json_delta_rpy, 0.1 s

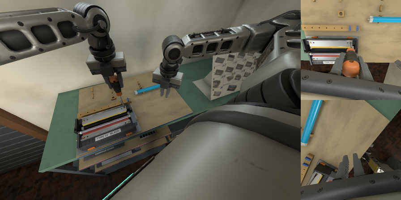R 310 -293 149, 1 0 -100, -86 -50 -1, 13. L 423 -120 223, 2 -1 -100, -46 -89 0, 33. Base. Head -38 51. Camera 100 -46 499, 50 -38 -78, -61 -79 0

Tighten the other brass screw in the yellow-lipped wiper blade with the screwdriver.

{"left": {"position": {"x": -0.8, "y": 0.6, "z": 4.0}, "rotation": {"roll": 0.0, "pitch": 0.0, "yaw": 5.0}, "grip": 0.00}}
